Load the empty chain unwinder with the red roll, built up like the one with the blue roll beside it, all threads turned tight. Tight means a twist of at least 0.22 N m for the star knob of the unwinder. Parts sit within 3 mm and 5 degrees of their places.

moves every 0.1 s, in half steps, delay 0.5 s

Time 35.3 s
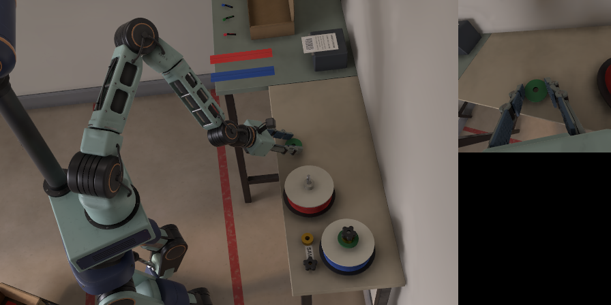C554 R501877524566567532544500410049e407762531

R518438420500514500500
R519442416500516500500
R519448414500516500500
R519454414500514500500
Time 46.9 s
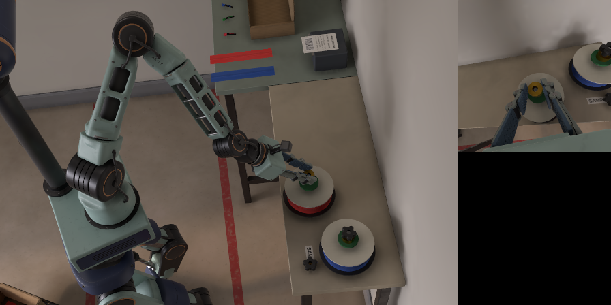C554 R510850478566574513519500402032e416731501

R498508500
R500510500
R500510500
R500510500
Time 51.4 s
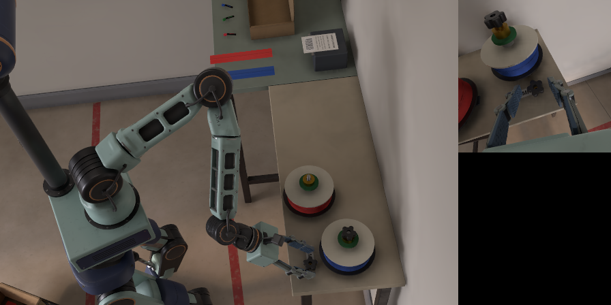C554 R506879425573569498497500400063e457767487

R500500498500500500460
R500500500500500500460
R500500500500500500460
R500500500500500500490
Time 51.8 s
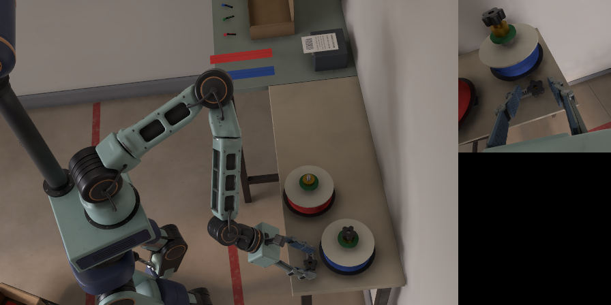C554 R507879426573568498497500400063e458768488

R500500500500500500490
R500500500500500500490
hold
hold
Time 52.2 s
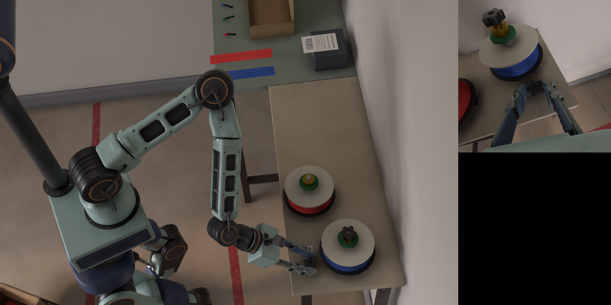C554 R507879425573568498497500400036e458768487

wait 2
R497488504
R496474511
R495458534500498500500
R495446556500496500500
R494438570500492500500
R496436579500490500500
R501440584500488500500
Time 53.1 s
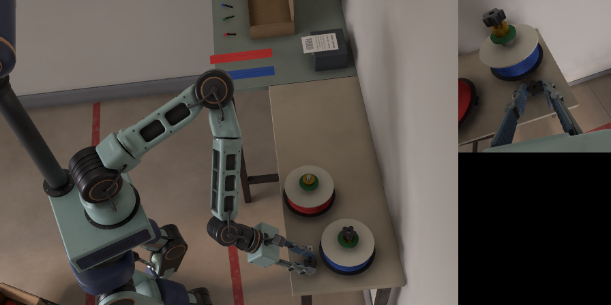C554 R506877426573568498497500400036e456765488

R504440591500486500500
R505444589500486500500
R507446587500486500500
R511450586502486500500
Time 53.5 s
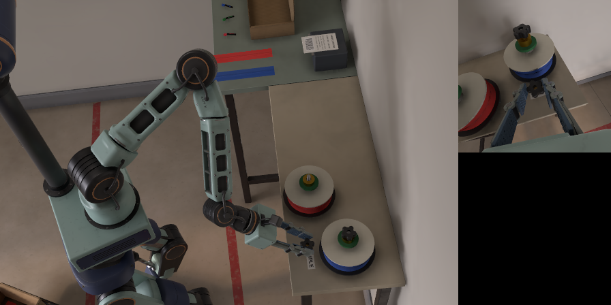C554 R505865438573568501501500400036e443750496

R514456584502488500500
R512470572500492498500
R509484557500494498500
R505498536
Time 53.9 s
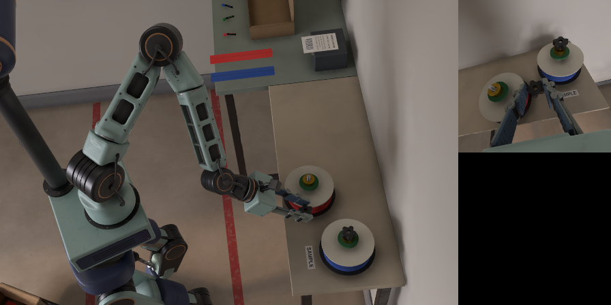C554 R506854455573569507509500400036e428738500

R505508517
R503510507500498500500
hold
hold
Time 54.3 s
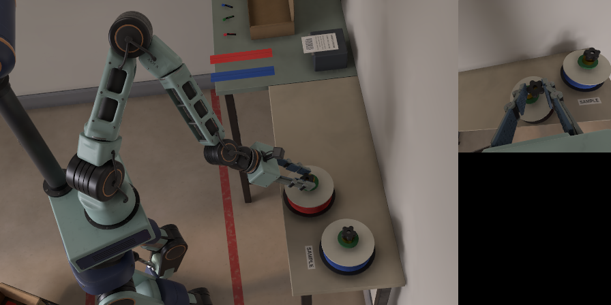C554 R509844474572568513518500402036e413729499

hold
hold
R500504500
R500508498
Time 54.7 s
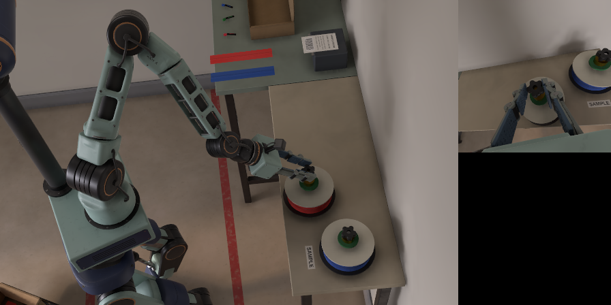C554 R509846478572568514520500402036e414730501

R500510500
R500510500
R500510500
R500508500
R500508500
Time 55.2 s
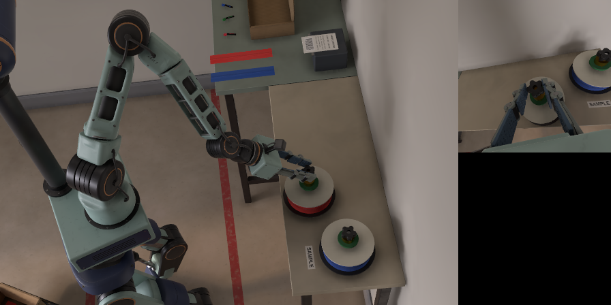C554 R509846478572568514520500402036e415731501

R500510500
R500510500
R500508498
hold
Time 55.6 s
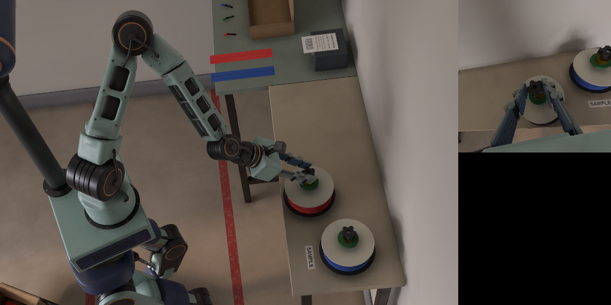C554 R509848478572568514520500402036e416732503

hold
R500500500
hold
hold
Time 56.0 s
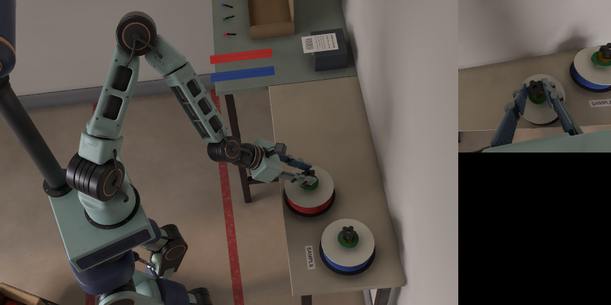C554 R510850478572568514520500402036e417734504

hold
R500500500500500500524
hold
hold
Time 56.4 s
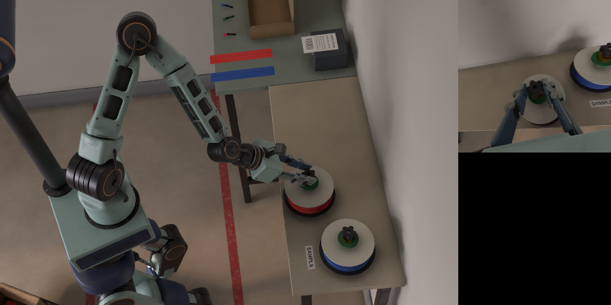C554 R510850478572568514520500402036e417734504

hold
hold
hold
R500502500499500504500
R500506500497500516500
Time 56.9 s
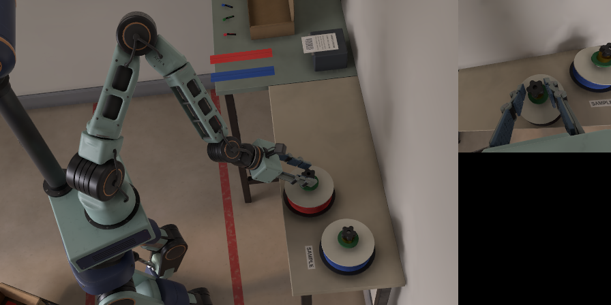C554 R509850478572568514520500402058e417734504

R502506500495500524500
R502502500493496523500
R500500500489492522500e510460422
R498500502489492522500
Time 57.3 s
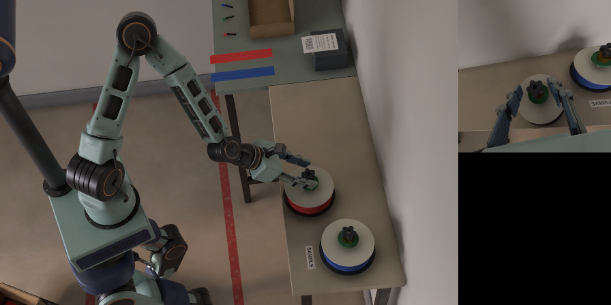C554 R509850478571569514520500402060e417734504

R504496501490490518500
R506496499489484516500e510492469
R504498501489482516500
R500500500489482516500e503520544
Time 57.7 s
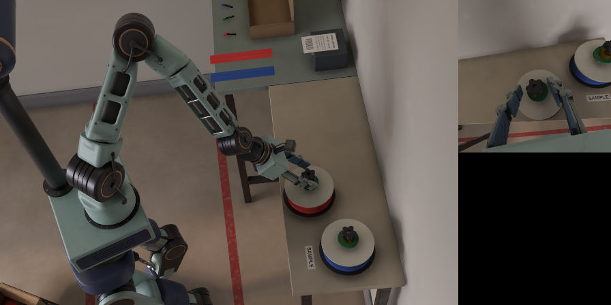C554 R509851478558581512522498403060e419726490

R498502500487482516500
R500502500487482516500
R502500500482462521500
R504498501473432531500
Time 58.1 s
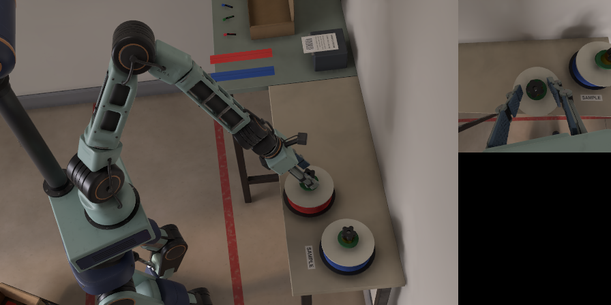C554 R511850478546588510533494406060e421723483

R502500498470410537500
R502500498474404536500
R500500498482404527500
R500500500491404516500
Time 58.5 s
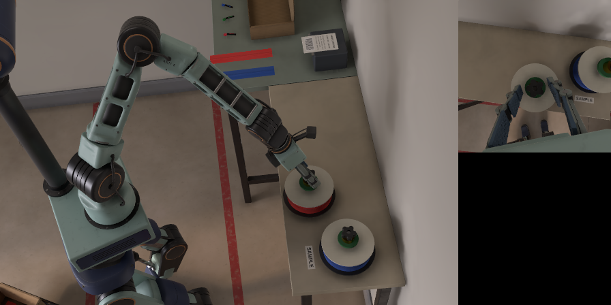C554 R511850478532594507551489415060e423729492

R500498500496404509500e518504483
R502498500499402504500e507502493
R500500500502420500500e501504504
R500500502502446500500
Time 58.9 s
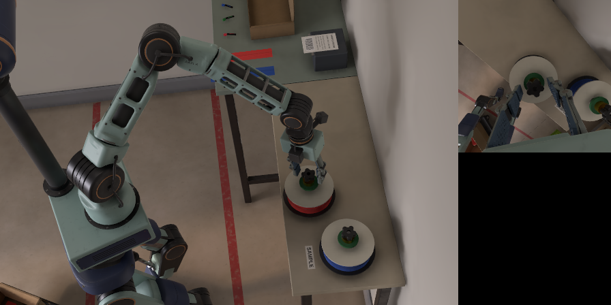C554 R511850478504600501595496470060e433737492

R500500500500472500500
hold
R500500500500498500500
hold
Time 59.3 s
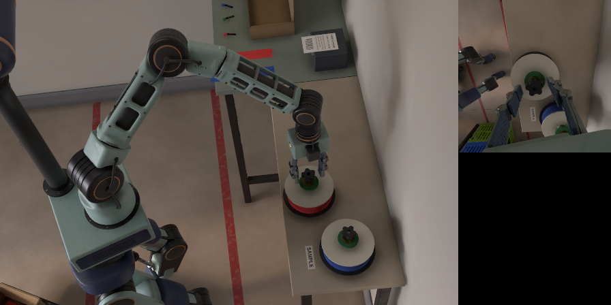C554 R511850478500600500593500537060e435738491

hold
hold
R500498498500502500460
R502498498500502500460
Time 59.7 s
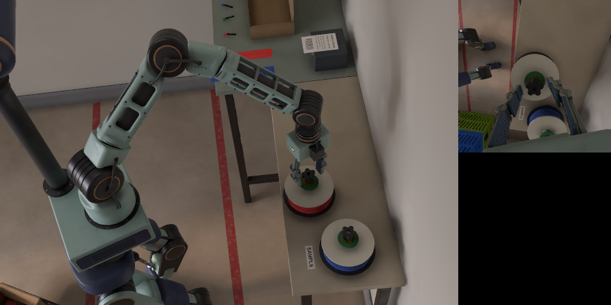C554 R511850478500600500587500549060e436738490

R502498498500500500460
R500500500500500500460
R500500500500500500463
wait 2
R500500500500508500500
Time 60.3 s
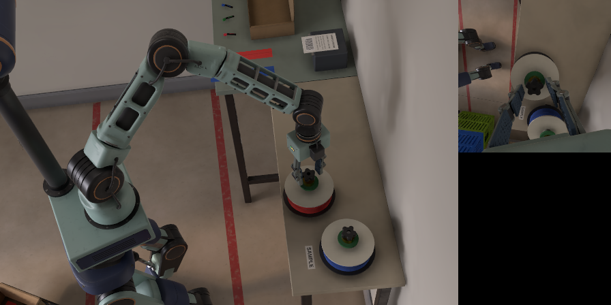C554 R512850478500600500587500548040e436738490

R500500500500522500500
R500500500500550500500
R500500500500584500500
R500500500498604500500
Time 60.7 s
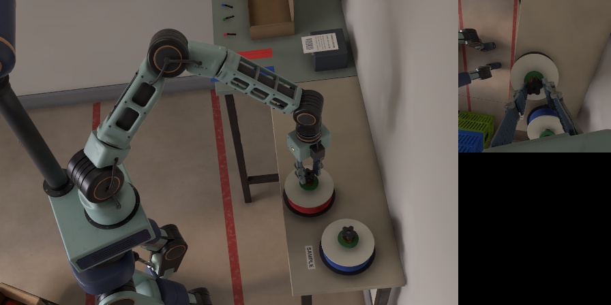C554 R512850478500600500587500549036e436738490

R500500500498610500500
R500500502500610500500e496528538
R502500502500612500500
R502500502498610500500
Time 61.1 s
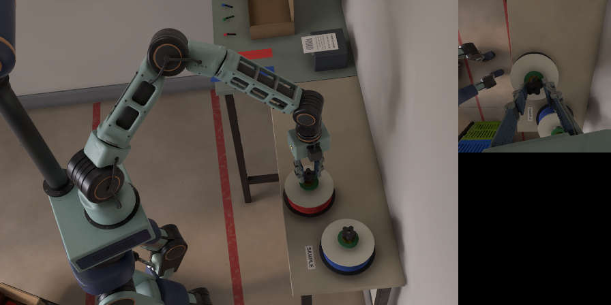C554 R512850478500600500599500513036e435739493

R502500502498610500500
R504500503500610500500
R504500501500610500500
R504500501498590500500
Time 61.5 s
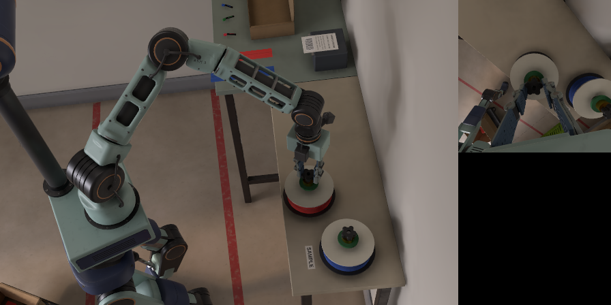C554 R511850477500600500576500435036e434745501

R506500501498560500500
R506500501500544500500
R506500501500538500500
R506500501498536500500
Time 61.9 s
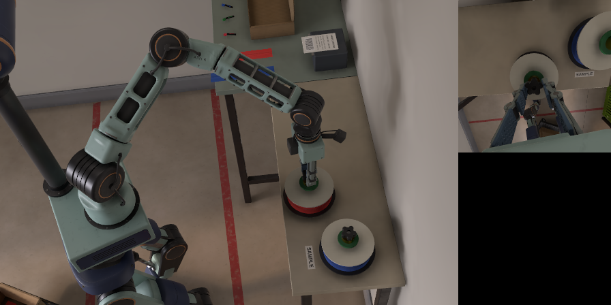C554 R511850478500600500503500400036e434750507

R506500501498536500500
R506500499498536500500
R506500499498536500500
R506500499498536500500
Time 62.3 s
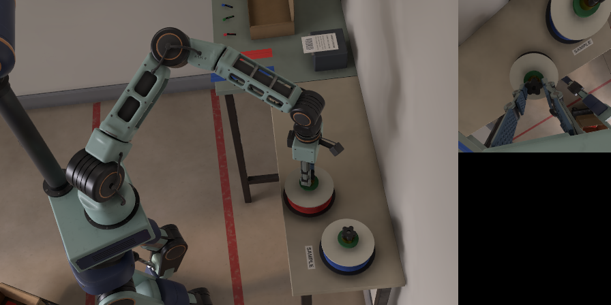C554 R511850478499600500465500406036e434753509

R506500499498536500500e500516512
R506500499498536500500
R506500499498536500500
R506500499498556500500
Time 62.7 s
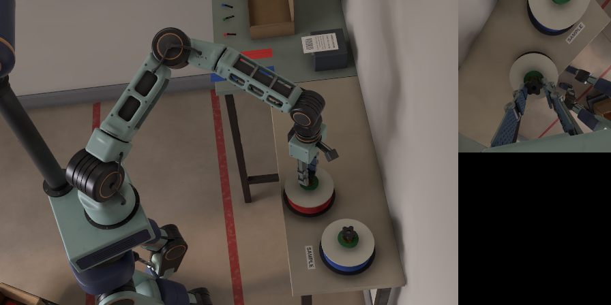C554 R511850478499600501444500417036e434755510

R506500499498584500500
R506500499498602500500
R507500497498610500500
R507500497498612500500e503534515
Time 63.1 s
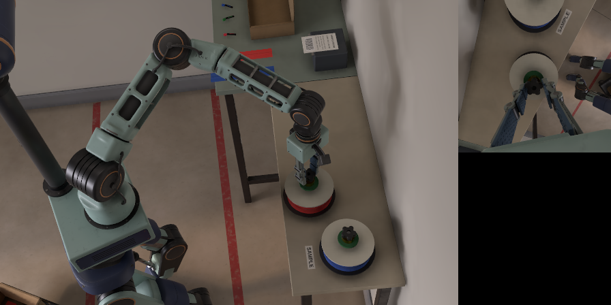C554 R511850478499600501423500436036e434757512

R505500497498610500500
R505500497500612500500
R505500497500610500500
R505500497500612502500e506530509
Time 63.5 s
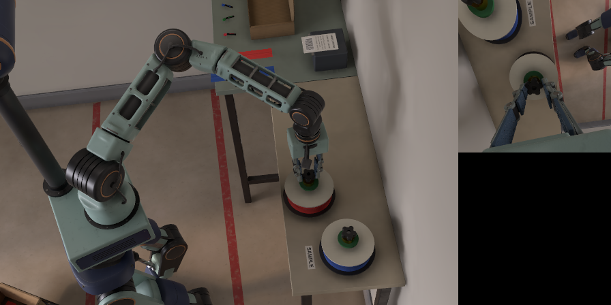C554 R511850478500600501400500505036e434762515

R503500496500610500500
R503500496500610500500
R503500496500612500500
R501500496500590500500e503520505
